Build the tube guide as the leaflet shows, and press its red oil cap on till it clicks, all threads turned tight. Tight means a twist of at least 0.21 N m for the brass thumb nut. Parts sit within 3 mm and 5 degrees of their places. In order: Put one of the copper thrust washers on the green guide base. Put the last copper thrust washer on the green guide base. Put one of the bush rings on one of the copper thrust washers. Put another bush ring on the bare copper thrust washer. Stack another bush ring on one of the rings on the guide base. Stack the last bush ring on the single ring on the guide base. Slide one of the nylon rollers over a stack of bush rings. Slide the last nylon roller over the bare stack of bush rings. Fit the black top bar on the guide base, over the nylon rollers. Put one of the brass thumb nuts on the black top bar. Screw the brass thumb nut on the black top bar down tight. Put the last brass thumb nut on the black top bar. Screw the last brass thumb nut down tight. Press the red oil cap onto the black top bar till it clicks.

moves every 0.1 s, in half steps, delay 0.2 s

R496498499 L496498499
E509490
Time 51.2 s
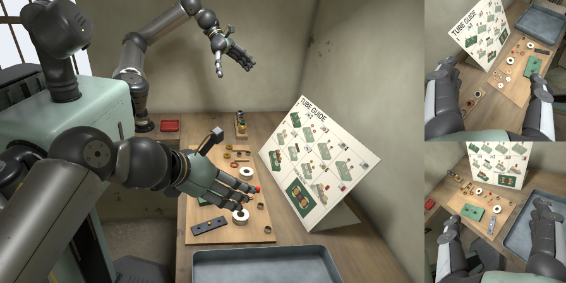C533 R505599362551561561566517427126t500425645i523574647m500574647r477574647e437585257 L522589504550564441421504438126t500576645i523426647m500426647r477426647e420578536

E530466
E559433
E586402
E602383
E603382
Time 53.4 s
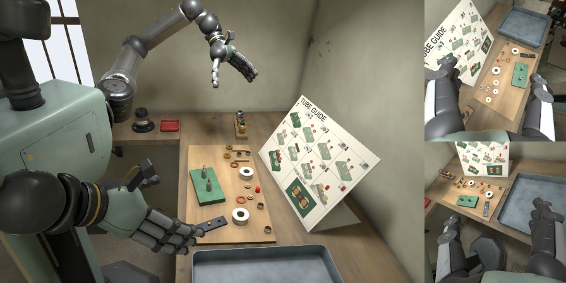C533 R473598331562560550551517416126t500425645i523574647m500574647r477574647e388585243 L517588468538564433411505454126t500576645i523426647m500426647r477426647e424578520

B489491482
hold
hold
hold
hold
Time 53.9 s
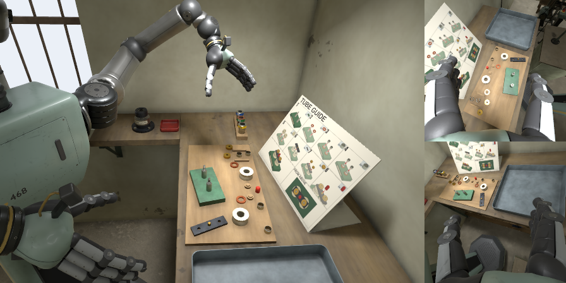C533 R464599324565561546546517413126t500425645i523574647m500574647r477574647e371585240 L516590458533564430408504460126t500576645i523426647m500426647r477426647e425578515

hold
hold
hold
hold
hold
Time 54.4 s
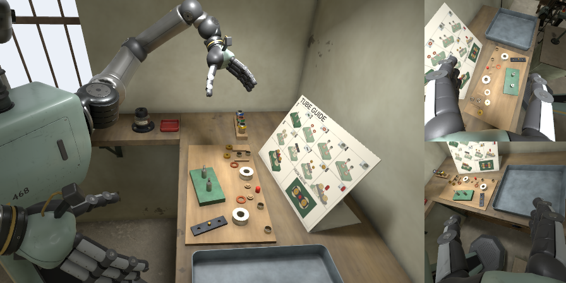C533 R463599324565561546546517413126t500425645i523574647m500574647r477574647e371585240 L516589457533564430408504460126t500576645i523426647m500426647r477426647e425578515

hold
R496494499 L496494499
R496486499e500490500 L496486499e500488500
R496478499e500480500 L496478499e500478500
R498470499e500470500 L496468499e500470500
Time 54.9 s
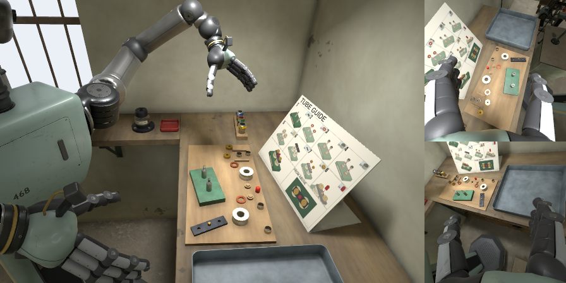C533 R463598324565561546546517413126t500425645i523574647m500574647r477574647e371584240 L516588458533564430408504460126t500576645i523426647m500426647r477426647e425577515

R498464499e500464500 L496460499e503464500
R496454499e502460501 L498454499e506458499
R496448499e503456500 L498450499e506456499
R497452500e502456501 L496452499e503456500
R497458500e500460500 L496456499e501460498
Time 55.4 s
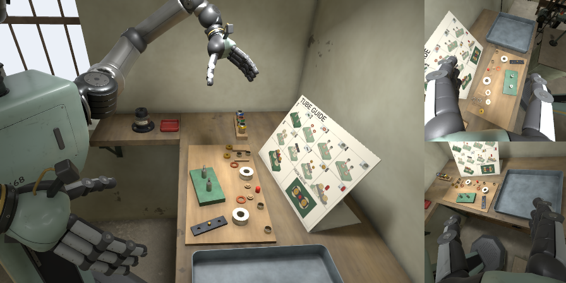C533 R463587324565561546546517413126t500425645i523574647m500574647r477574647e372574241 L516577458533564430408504460126t500576645i523426647m500426647r477426647e425567514

R496466499e500468500 L496464499e503466500
R497464498e500466500 L498464499e502464501
R497460498e500460500 L498458499e502460501
R497456498e500458500 L496454499e500456500
R496458499e500458500 L496456499e500458500
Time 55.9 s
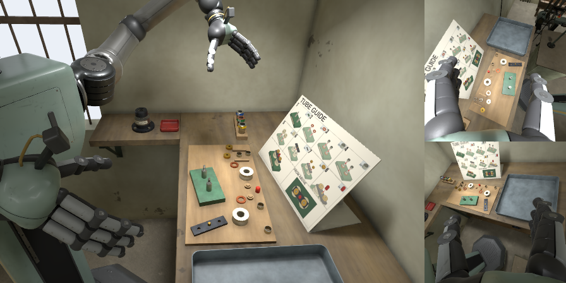C533 R463576324565561546546517413126t500425645i523574647m500574647r477574647e372563241 L516567458533564430408504460126t500576645i523426647m500426647r477426647e426556514

R496458499e500458500 L496458499e500458500
R497456500e500458500 L497456498e503458500
R497458500e502460501 L497456498e503460500
R497460500e502462501 L496458499e503462500
R497464498e500466500 L497464500e500464500
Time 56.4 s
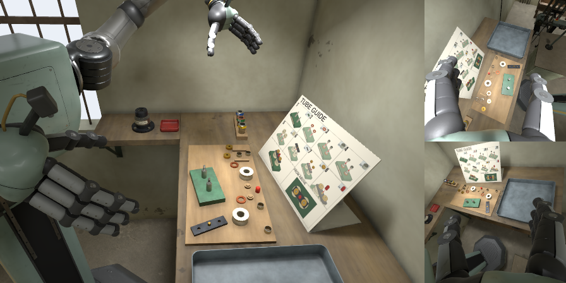C533 R463565324565561546546517413126t500425645i523574647m500574647r477574647e372551241 L516555457533564430408504460126t500576645i523426647m500426647r477426647e426545514

R496464499e500466500 L497466500e500466500
R496462499e500466500 L496462499e503466500
R496466499e500468500 L496464499e502468501
R497464498e500464500 L497462498e502464501
R497458498e500460500 L497456498e502458501
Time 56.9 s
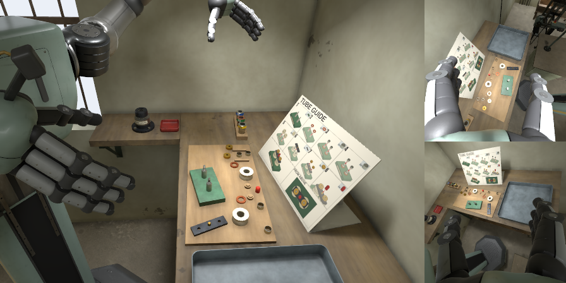C533 R463555324565561546546517413126t500425645i523574647m500574647r477574647e372542241 L516546458533564430408504460126t500576645i523426647m500426647r477426647e425535514

R496454499e502458501 L496454499e501456498
R496464499e502464501 L496462499e500464500
R497466500e500464500 L496464499e502466501
R497460500e500460500 L497460498e502462501
R496456499e500460500 L497456500e500458500
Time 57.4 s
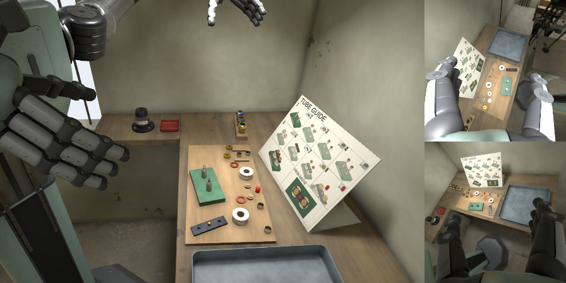C533 R463545324565561546546517413126t500425645i523574647m500574647r477574647e372531241 L516535458533564430408504460126t500576645i523426647m500426647r477426647e425525514

R496460499e500464500 L496460499e500460500
R497464498e500466500 L496464499e500464500
R497472498e498470499 L496470499e500470500
R496480499e498476499 L496478499e499476502
R496490499e500488500 L497490498
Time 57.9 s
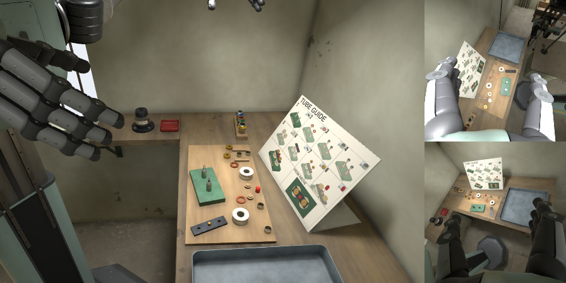C533 R463535324565561546546517413126t500425645i523574647m500574647r477574647e371521241 L516525458533564430408504460126t500576645i523426647m500426647r477426647e425514514

hold
hold
hold
L496496499
E500501
E496513
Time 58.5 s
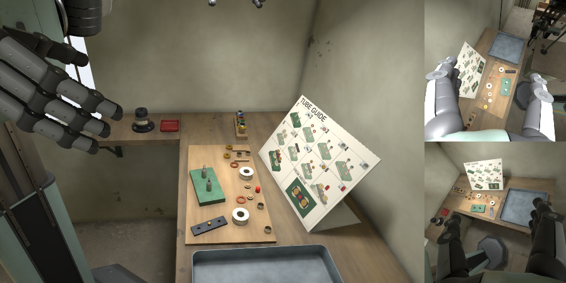C533 R463534324565561546546517413126t500425645i523574647m500574647r477574647e371520240 L516525458533564430408504460126t500576645i523426647m500426647r477426647e425513515

E487539
E476572
E467600
E463612
E465605
E474579
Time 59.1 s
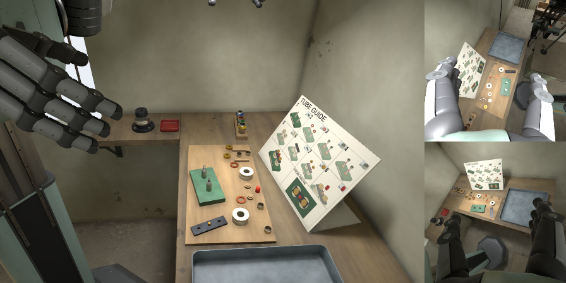C533 R463534324565561546546517413126t500425645i523574647m500574647r477574647e371520240 L516524458533564430408504460126t500576645i523426647m500426647r477426647e425513515

hold
hold
hold
hold
hold
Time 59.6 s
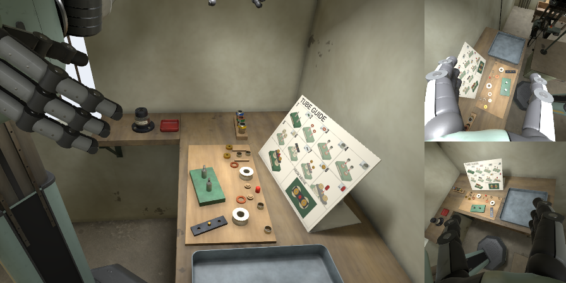C533 R463534324565561546546517413126t500425645i523574647m500574647r477574647e371520240 L516524458533564430408504460126t500576645i523426647m500426647r477426647e425513515

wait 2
Li500499500r500499500
Li500492496r500492496
Li500483492r500483492
Li500481489r500481489
hold
Li500491493r500491493
Li500493494r500493494
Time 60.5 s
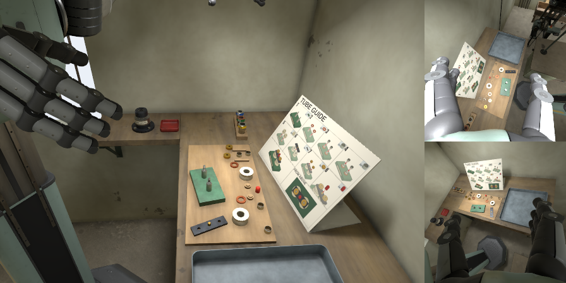C533 R463534324565561546546517413126t500425645i523574647m500574647r477574647e371520240 L516524458533564430408504460126t500576645i523408638m500426647r477408638e425513515

hold
hold
L503528499506500501500t500497500i500491492m500503500r500491492e492488498
L510560498513500501500t500493500m500507500e490484498
L514584498516502503500t500490500i500492493m500510500r500492493e503490497
L516596499518502504500t500489500m500511500
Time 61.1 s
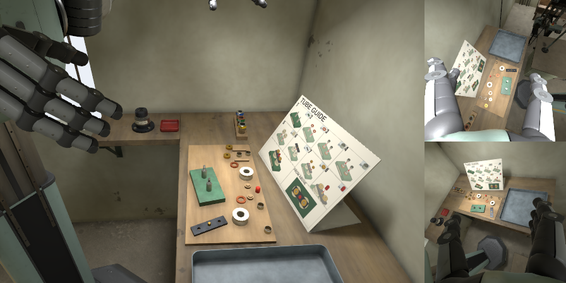C533 R463534324565561546546517413126t500425645i523574647m500574647r477574647e371520240 L518531458533567433408505460126t500573645i523404634m500429647r477404634e424511514

L516600499520502505500t500490500m500511500
L516598499520502505500t500492500m500511500
L512598499520502505500t500494500m500511500
L510604498520504505500t500494500m500511500
L509602500520504505500t500494499m500511498
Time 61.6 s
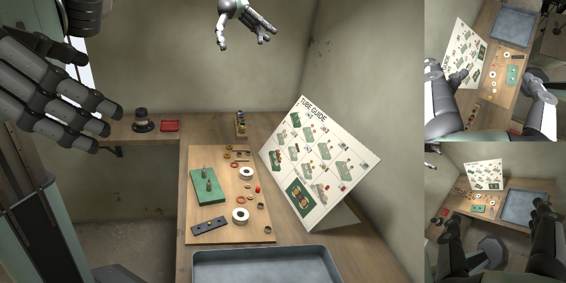C533 R463534324565561546546517413126t500425645i523574647m500574647r477574647e371520240 L523559458527579446407507464096t500560646i523401633m500446647r477401633e429511514

L509600500520504505500t500493499m500511494
L507600499520504505500t500492499m500511490
L505602498522506505500t500491500m500511487
L504604500522506505500t500491497m500510489
L504602502520506505500t500491494m500504493
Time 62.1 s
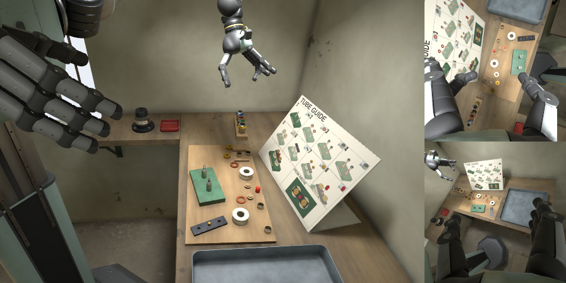C533 R463534324565561546546517413126t500425645i523574647m500574647r477574647e371520240 L525588458520590460405508470069t500551645i523401633m500464638r477401633e441513512

L500602500520506505500t500491491m500503497
L500600500519506506500t500491488
L497600501519508506500t500490489
L497602503519508506500t500492495m500504499
L497604503519508506500t500492502i500499499m500515495r500499499
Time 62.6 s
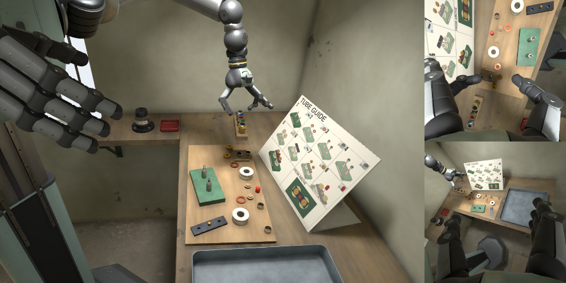C533 R463534324565561546546517413126t500425645i523574647m500574647r477574647e371520240 L526616459512596476403507478048t500536633i523401633m500470631r477401633e455521508

L495608502519508506500t500503502i500496496m500501500r500496496
L493606501517510506500t500501498m500497501
L492604503517510506500t500501497i500497498r500497498
L492598503517508506500t500499497
L490590502515508507500i500497497r500497497
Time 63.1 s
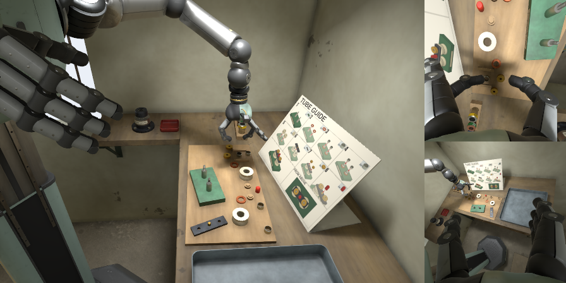C533 R463534324565561546546517413126t500425645i523574647m500574647r477574647e371520240 L526646460504600492401503488042t500532631i523402633m500472630r477402633e469536500

L493566501509506504500i500497497r500497497
L495538502506504501500
L496514500
L496502498
hold
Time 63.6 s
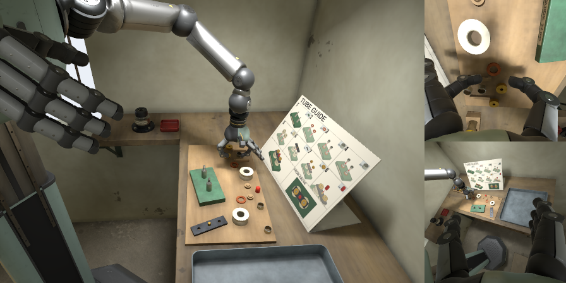C533 R463534324565561546546517413126t500425645i523574647m500574647r477574647e371520240 L524662461500600500400500493043t500531629i523398629m500471631r477398629e474546494

hold
hold
hold
L496496498
L496494498
hold
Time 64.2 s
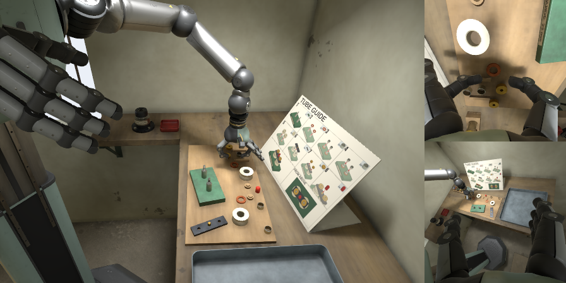C533 R463534324565561546546517413126t500425645i523574647m500574647r477574647e371520240 L524662461500600500400500493043t500531629i523398629m500471631r477398629e474546494

hold
hold
L501514507e511504490
L502532514e513510486
L501540512e508520486
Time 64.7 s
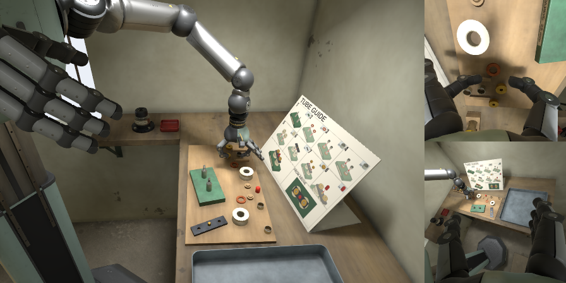C533 R463534324565561546546517413126t500425645i523574647m500574647r477574647e371520240 L524663461500600500400500493043t500531629i523398629m500471631r477398629e474546493

L499540506500498500500
L497532501
L498522499
L496510500
hold
